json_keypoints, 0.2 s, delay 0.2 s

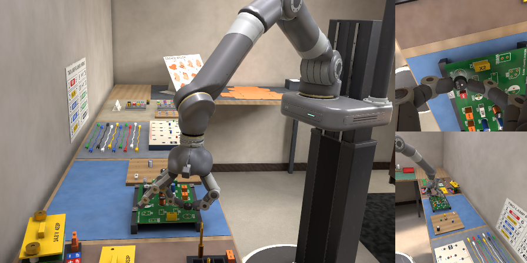R 662 198 46, 3 -3 -100, 82 -57 4, 19, tips 0 -24 158, 30 117 164, 0 19 160, -30 116 164. Base. Camera 1043 994 518, -43 -85 -29, -90 44 3
{"arm": {"points": [658.8, 201.2, 165.7, 645.8, 209.4, 45.0, 678.0, 186.8, 46.4], "thumb": [0.0, -23.7, 158.2], "index": [30.3, 116.6, 163.5], "middle": [0.0, 18.9, 160.2], "ring": [-30.3, 116.1, 163.7]}, "base": [0.0, 0.0, 0.000]}

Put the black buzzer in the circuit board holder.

{"arm": {"points": [657.9, 201.1, 161.4, 646.6, 209.0, 40.9, 676.2, 188.3, 42.2], "thumb": [0.0, -22.3, 157.8], "index": [30.3, 116.3, 163.7], "middle": [0.0, 16.8, 160.0], "ring": [-30.3, 115.8, 163.9]}}
